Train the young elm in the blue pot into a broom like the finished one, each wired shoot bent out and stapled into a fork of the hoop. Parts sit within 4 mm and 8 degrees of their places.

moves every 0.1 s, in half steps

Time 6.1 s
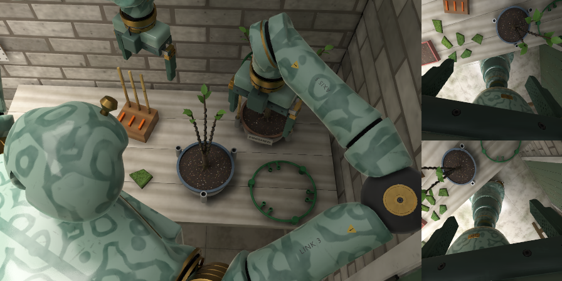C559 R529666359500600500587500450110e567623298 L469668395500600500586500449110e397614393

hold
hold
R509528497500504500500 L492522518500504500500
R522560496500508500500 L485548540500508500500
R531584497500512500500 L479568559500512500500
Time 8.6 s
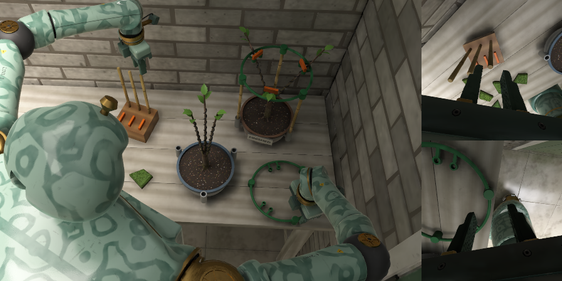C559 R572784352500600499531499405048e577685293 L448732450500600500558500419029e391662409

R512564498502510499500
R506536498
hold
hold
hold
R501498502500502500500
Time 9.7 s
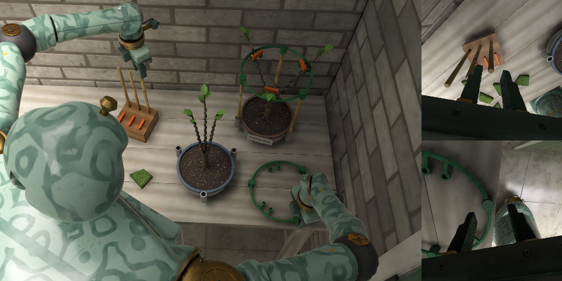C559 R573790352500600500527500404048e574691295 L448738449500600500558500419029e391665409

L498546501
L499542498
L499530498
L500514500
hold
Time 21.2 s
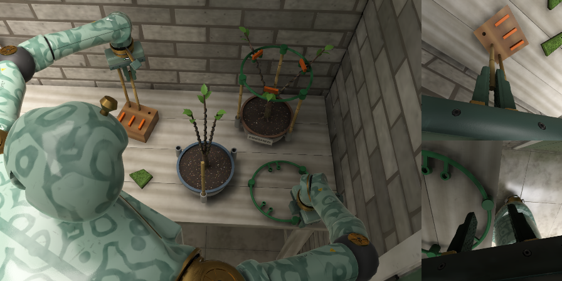C559 R573790352500600500527500404048e574690295 L438747453500600501406500465009e385679406

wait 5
L499500498
hold
hold
hold
L498472501
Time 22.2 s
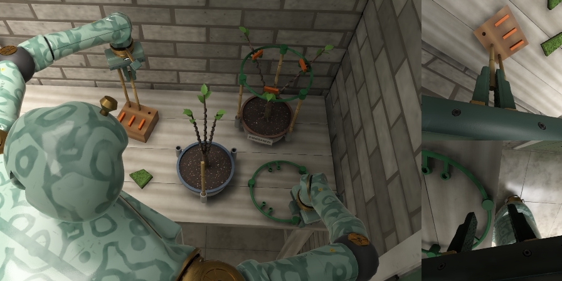C559 R573790352500600500527500404048e574690295 L438747453500600501406500466009e385679406

L498442501
L499422498
L501416497
L511418494500510500500
L528428488498520501500
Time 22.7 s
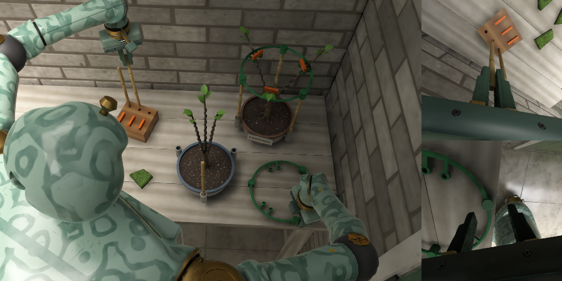C559 R573790352500600500527500404048e574690295 L440727452500600501405500470009e383671407

L555446476498526501500
L579462465500530500500
L593474458500530500500
L596480454500528500500
L596480454500528500500
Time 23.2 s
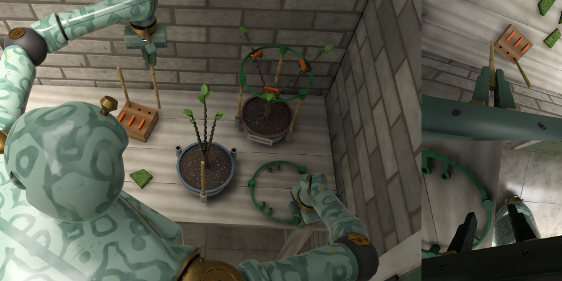C559 R573790352500600500527500404048e574690295 L462718443500600500400500496009e396667409

L597476456500532500500
L594474455500534500500
L594476455499534498500
L594476453499532498500e581482488
L594478453500532500500
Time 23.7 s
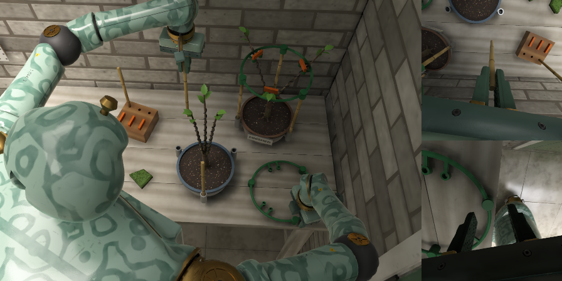C559 R573790352500600500527500404048e574690295 L487712431500600500403500526009e418664408

L595484451502532499500
L594490449501532497500
L592500448499532498500
L591508446500532500500
L586516439502532499500
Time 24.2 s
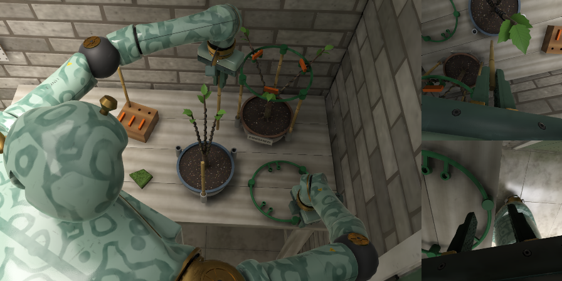C559 R573790352500600500527500404048e574690295 L512712417499600500415500553009e442663398

L579522435501528497500
L562524443499518498500
L544522456500510500500
L521512475
L505504492
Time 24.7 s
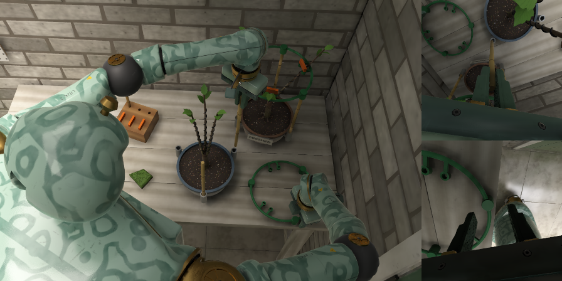C559 R573790352500600500527500404048e574690295 L525717406499600500423499563009e455666387

hold
hold
hold
hold
L497520503
L494542506501500497500
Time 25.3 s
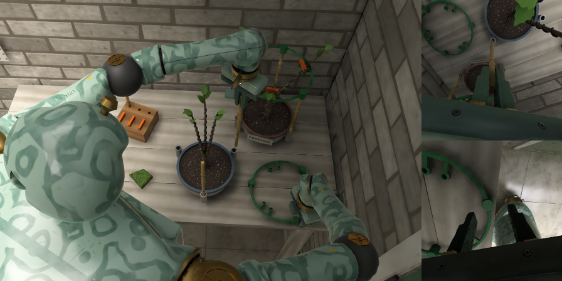C559 R573790352500600500527500404048e574690295 L524718406500600500423500563009e455667387

L494546506
L495536504
L497532499
L499532498
L499540498
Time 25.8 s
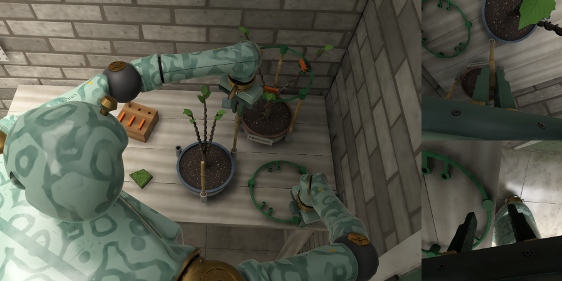C559 R573790352500600500527500404048e574690295 L524729407500600500423500563009e454673388

L500546500
L500540500
L500528500
hold
L499504498
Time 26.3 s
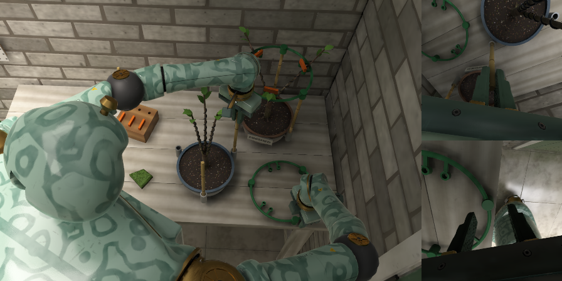C559 R573790352500600500527500404048e574690295 L524738407500600501423500563009e454678386

hold
hold
L500498500500500500517
hold
hold
hold
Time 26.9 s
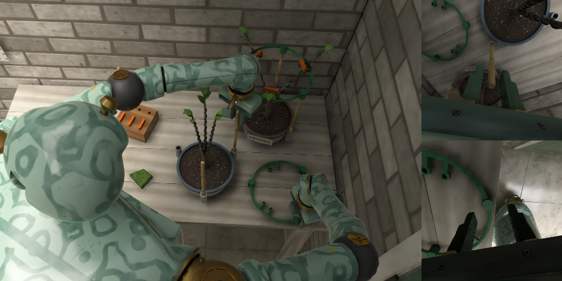C559 R573790352500600500527500404048e574690295 L524738407500600501423500563026e455678386

hold
hold
hold
hold
hold
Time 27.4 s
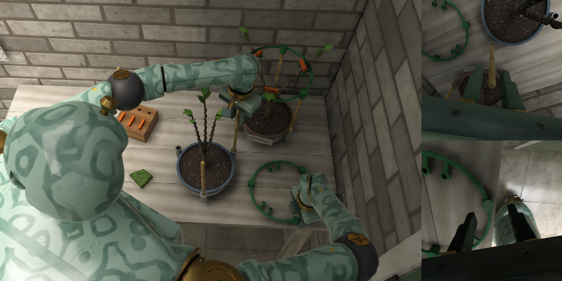C559 R573790352500600500527500404048e574690295 L524738407500600501423500563026e455678386

hold
hold
L497470499e495480510
L498440501
L494420506500492500500
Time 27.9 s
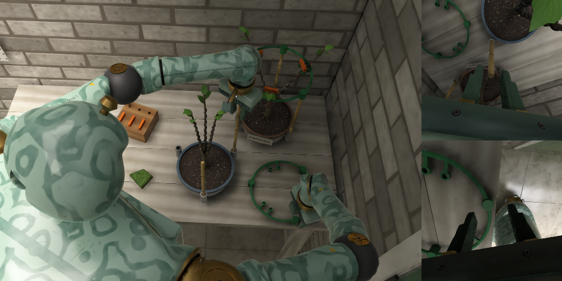C559 R573790352500600500527500404048e574690295 L524730407501600501422500563026e454674388

L488418513498484501500
L475424537498474501500
L460434559500468500503
L443448572500468500500
L429464573500468500500
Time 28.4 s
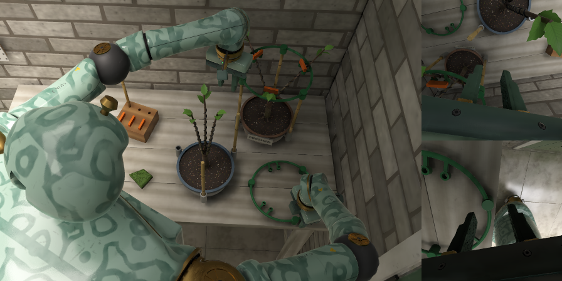C559 R573790352500600500527500404048e574690295 L514712421501600500409500541029e447664394

L414488563500470500500e424492549
L404508552500472500500e406500551
L400520541498472501500e403512544
L398526535498472501500e404520535
L398528535498474501500e403514527
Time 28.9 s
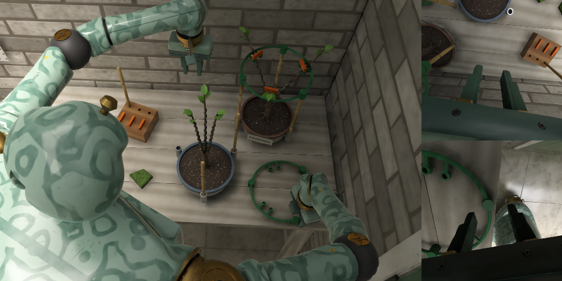C559 R573790352500600500527500404048e574690295 L488716433501600500401501516029e423666406

L399530537499474503500e406514517
L399526539501472502500
L401524538500472500500
L399524539498472501500
L399524539498472501500
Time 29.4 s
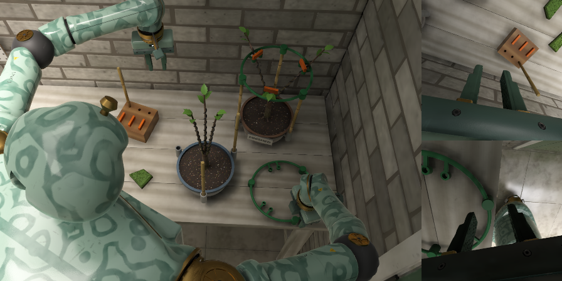C559 R573790352500600500527500404048e574690295 L461723444500600500400500490029e400669409

L400524541500474500500
L400524541500474500500
L399526539500472500500
L403524537501474502500
L418520532501482502500
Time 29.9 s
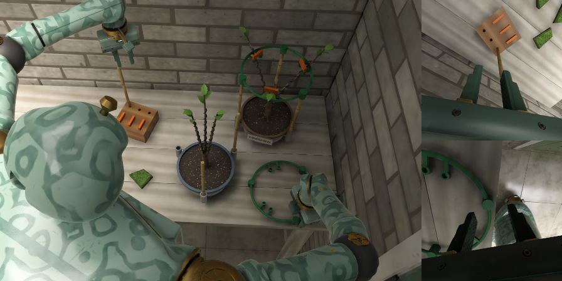C559 R573790352500600500527500404048e574691295 L435730454500600500406500467029e382672406

L439516524500492500500
L466510512
L487502505
hold
hold
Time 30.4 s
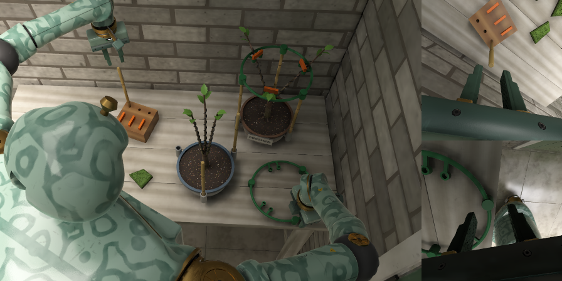C559 R573790352500600500527500404048e574691295 L428731457500600500406500465029e378673405

L501522497501500502500
L503544497
L504554499
L502550499
L500546500501500502500
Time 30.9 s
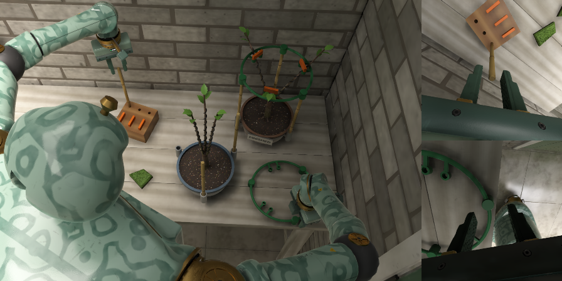C559 R573790352500600500527500404048e574691295 L429743456499600500406499465029e380678405

L499538498e508510499
L499522498
hold
hold
L500498500500498500471
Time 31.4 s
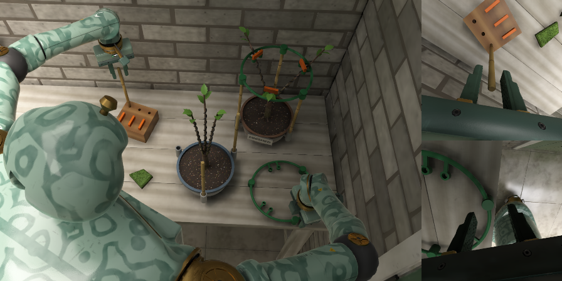C559 R573790352500600500527500404048e574690295 L429747456498600500406499465029e381679405

hold
hold
hold
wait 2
L499472498
L499442498
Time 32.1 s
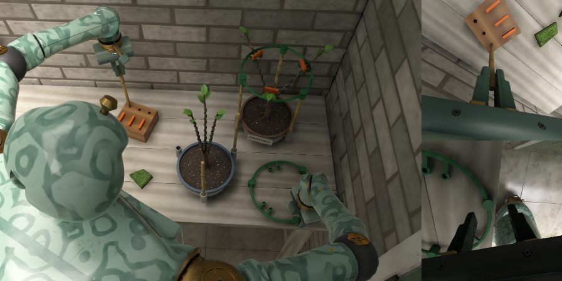C559 R573790352500600500527500404048e574690295 L429743456499600500407499464009e381678405

L497420499
L501414497
L509418490500494500500
L522428477500486500500
L545450454498480501500
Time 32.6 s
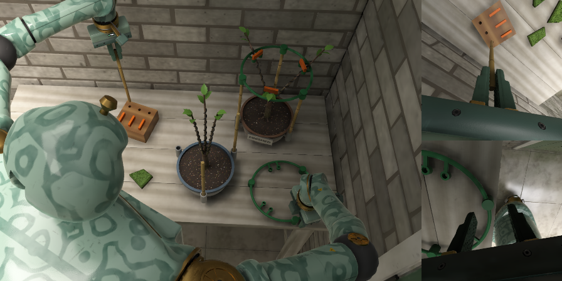C559 R573790352500600500527500404048e574690295 L432723453499600501409499458009e378669406

L565472434497476499500
L574484424499476498500
L576486423500478500500
L576488423498478501500
L578486423497476499500
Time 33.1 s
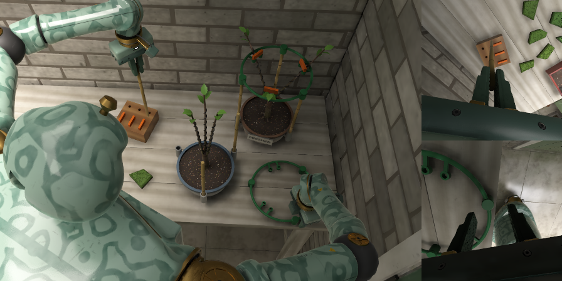C559 R573790352500600500527500404048e574690295 L452719433499600500420499440009e384665408

L578486423499476498500
L576486421499478498500
L576490421500478500500
L573494427500478500500
L563498439500484500500
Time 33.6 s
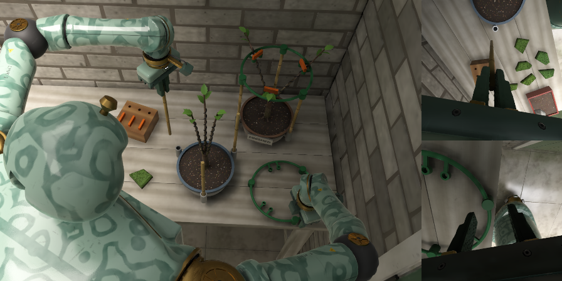C559 R573790352500600500527500404048e574690295 L472716414499600501434500425009e399661409

L548502451497490499500
L526502473
L507500491
hold
hold
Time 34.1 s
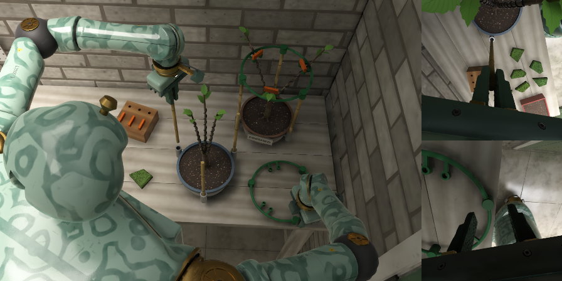C559 R573790352500600500527500404048e574690295 L477717409500600500436500423009e406660409

L497522499
L497542497502500499500
L497546499
L498536501
L499532498
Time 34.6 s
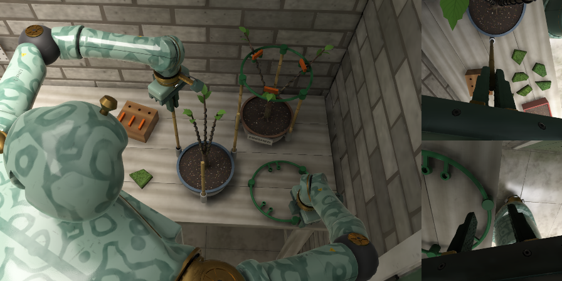C559 R573790352500600500527500404048e574690295 L477726409500600500436500423009e405666409

L499532498
L499540498
L500546500
L500540500
L500528500
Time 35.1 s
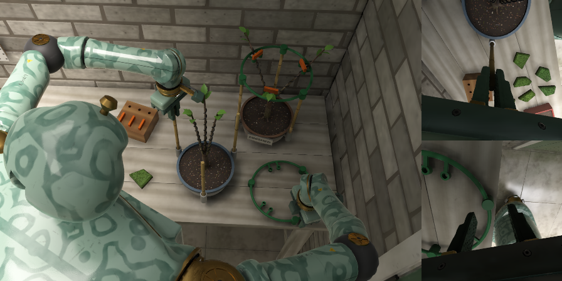C559 R573790352500600500527500404048e574690295 L477737408500600500436500423009e406672409

L499514498
hold
hold
hold
L500498500500500500517
hold
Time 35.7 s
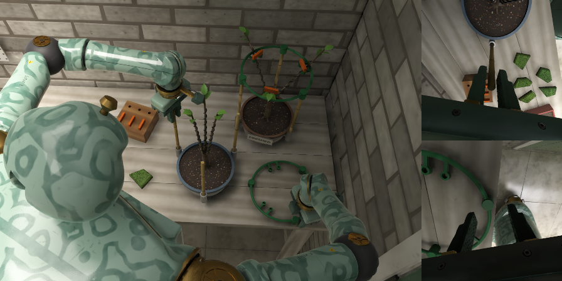C559 R573790352500600500527500404048e574690295 L477738408500600500436500423026e406673408

hold
hold
hold
hold
hold
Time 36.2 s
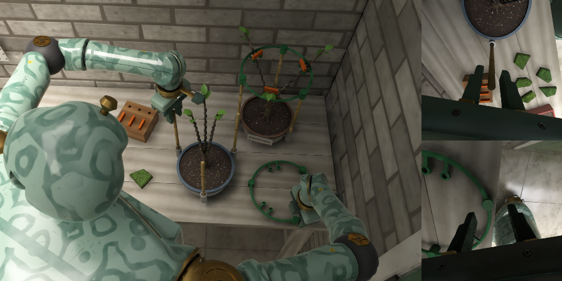C559 R573790352500600500527500404048e574690295 L477738408500600500436500423026e406673408

hold
hold
hold
hold
R497518503
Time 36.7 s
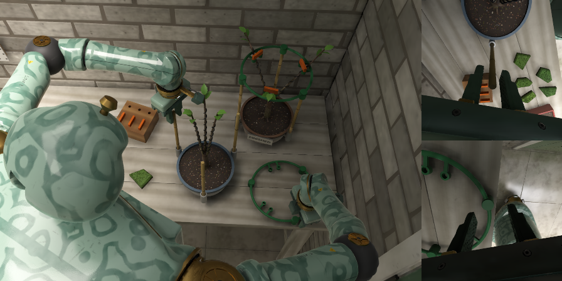C559 R573791353500600500527500404048e574690295 L477738408500600500436500423026e406673408

R496538508
R496546508
R498546505
R498542501
R500534500
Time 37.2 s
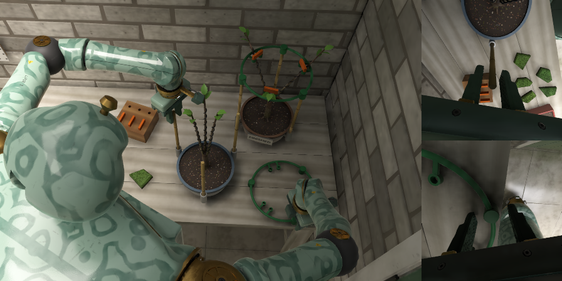C559 R572802354500600500527500404048e568698299 L477738408500600500436500423026e406673408

R500518500
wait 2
R499500498
hold
R500500500500498500460
R500498500500498500460
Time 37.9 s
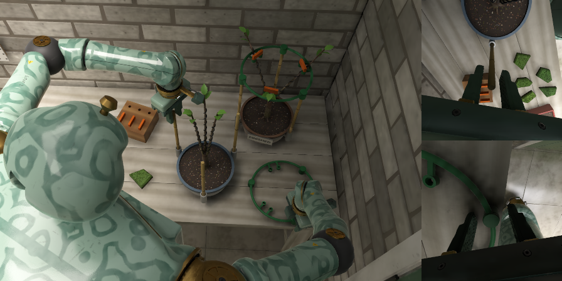C559 R572804354500600500528500404039e566700300 L477738408500600500436500423026e406673408

R500498500500500500461
hold
hold
hold
R501468496 L498474501
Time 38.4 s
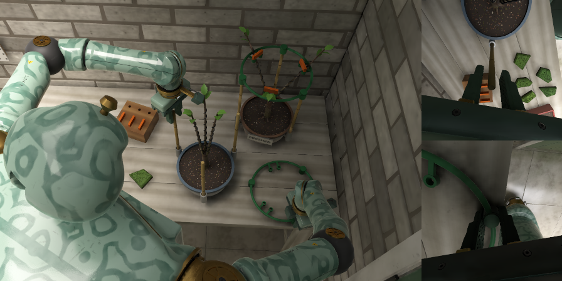C559 R572804354500600500528500404022e566700300 L477738408500600500436500423026e406673408

R501436491502502499500 L498446501
R505412479502506499500 L494428500
R509402467500506500500 L485428501500500500474
R509396461498506501500 L458440513
R506396459498506501500 L432458525
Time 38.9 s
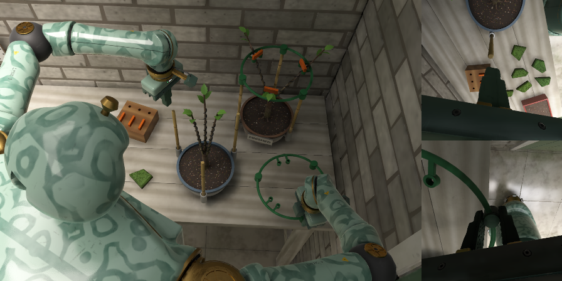C559 R574780347501600501523500403022e578684288 L471721411500600501436501423000e401663409

R500394464498506501500 L414474533
R494392470500506500500 L407484536
R487392481500506500500 L405486537
R479392489499506503500 L406484534
R471392496498506501500 L406484534
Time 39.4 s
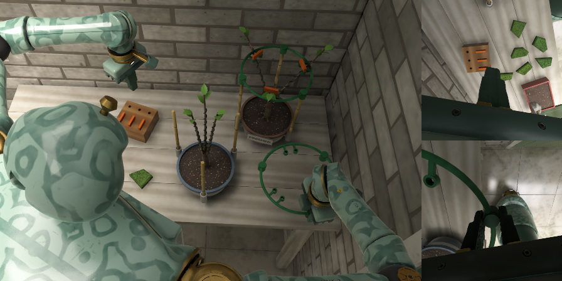C559 R571751341500600501518500402022e583670275 L447716420501600500436501423000e378661406

R467394497500506500500 L409486535
R465394498500506500500 L423488528
R465394498499506503500 L442490521
R466394500498506501500 L470494511
R465394502500506500500 L491498503
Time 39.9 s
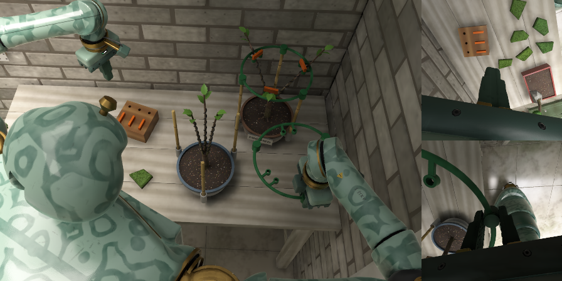C559 R562723340501600500513500401022e584659271 L431714426500600500436501423000e364661400

R463396509500506500500
R462396514
R458398519499504503500
R456402525499506503500e488446538
R448410532500506500500
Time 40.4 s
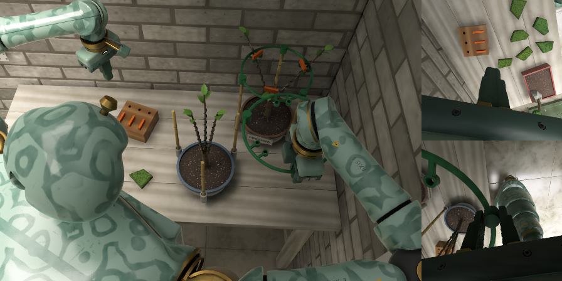C559 R551697345500600500508500400022e582647278 L431714426500600500436500423000e364661400

R436418536500506500500
R423436541500506500500
R413454542501506502500
R405472543503506501500
R401484544503506501500
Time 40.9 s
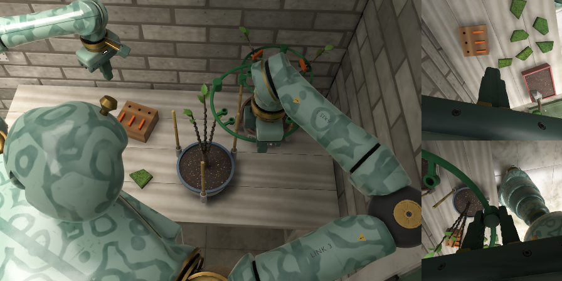C559 R529684356501600500502500400022e575637297 L431714426500600500436500423000e364661400

R398494541501506502500
R398502541501506502500
R399514539503504501500
R405526537503504501500
R426544529503504501500
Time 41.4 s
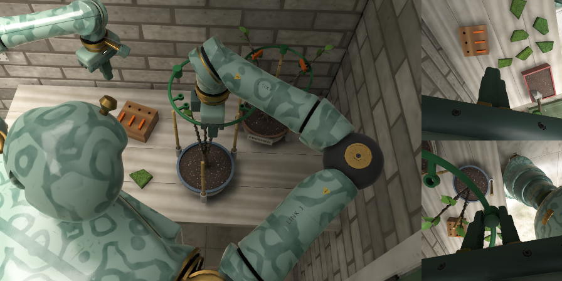C559 R503687366501600499498499400022e561637319 L431714426500600500436500423000e364661400

R451564518503504501500
R479580508
R496588501
R500590500500500500500
R500588500e505560509 Le500502500
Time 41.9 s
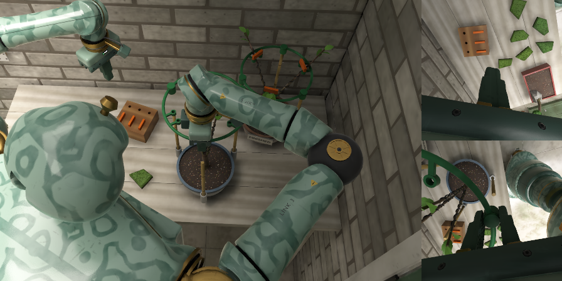C559 R499709368500600499496499400022e558649326 L432714426500600500436500423000e364661400

R499578498
R501562497
R499534498
hold
hold
